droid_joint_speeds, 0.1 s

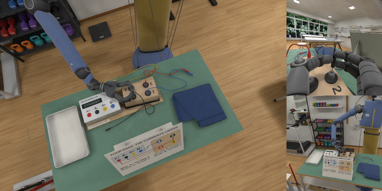R joints 32 58 -67 90 0 45 136, 737 -231 163, 33 94 -1, 94 -33 6, 3, tips 0 -15 159, 15 9 160, -15 12 161. Torso joints 933. Base. Camera 1032 -166 1047, -30 0 -95, 9 100 -3

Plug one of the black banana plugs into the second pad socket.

[-0.01, -0.02, -0.01, -0.04, 0.00, 0.02, -0.02, 1.00, 0.000, 0.000, 0.000, 0.000, 0.000, 0.000, 0.000, 0.000, 0.000, 0.000, 0.000, 0.000, 0.00]
